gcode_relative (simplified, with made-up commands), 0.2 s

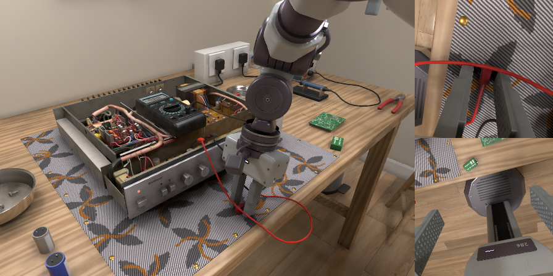R 377 6 330, 0 0 -100, 0 -100 0, 104. L 389 412 3, 1 21 -98, 100 -2 0, 24. Camera 137 730 400, 63 -58 -51, -68 -74 0

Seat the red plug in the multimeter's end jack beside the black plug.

T2 G91 G1 X0.3 Y-0.4 Z-0.2 A0.0 B0.0 C0.0 S0.3
